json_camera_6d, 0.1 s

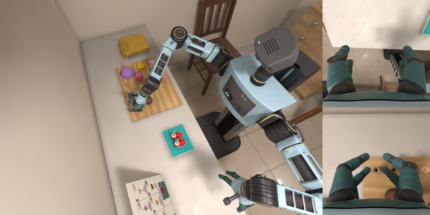R -174 -2 957, -56 56 61, -36 -83 43, 28, tips 19 -22 131, 19 22 131, -19 22 131, -19 -22 131. L 297 341 644, 2 46 89, -39 -82 43, 112, tips 19 66 131, 19 -66 131, -19 -66 131, -19 66 131. Base. Camera 945, -2 -46 -89
{"right": {"position": [-0.174, -0.002, 0.957], "rotation": [-0.744, -0.024, -0.668, -0.362, -0.826, 0.432], "gripper": 0.028, "thumb": [0.019, -0.022, 0.131], "index": [0.019, 0.022, 0.131], "middle": [-0.019, 0.022, 0.131], "ring": [-0.019, -0.022, 0.131]}, "left": {"position": [0.297, 0.341, 0.644], "rotation": [-0.921, 0.355, -0.162, -0.389, -0.815, 0.429], "gripper": 0.112, "thumb": [0.019, 0.066, 0.131], "index": [0.019, -0.066, 0.131], "middle": [-0.019, -0.066, 0.131], "ring": [-0.019, 0.066, 0.131]}, "base": [0.000, 0.000, 0.000]}

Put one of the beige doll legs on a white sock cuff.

{"right": {"position": [-0.174, 0.006, 0.974], "rotation": [-0.744, -0.024, -0.668, -0.362, -0.826, 0.432], "gripper": 0.029, "thumb": [0.019, -0.022, 0.131], "index": [0.019, 0.022, 0.131], "middle": [-0.019, 0.022, 0.131], "ring": [-0.019, -0.022, 0.131]}, "left": {"position": [0.297, 0.341, 0.644], "rotation": [-0.921, 0.355, -0.161, -0.389, -0.815, 0.429], "gripper": 0.112, "thumb": [0.019, 0.066, 0.131], "index": [0.019, -0.066, 0.131], "middle": [-0.019, -0.066, 0.131], "ring": [-0.019, 0.066, 0.131]}, "base": [0.000, 0.000, 0.000]}
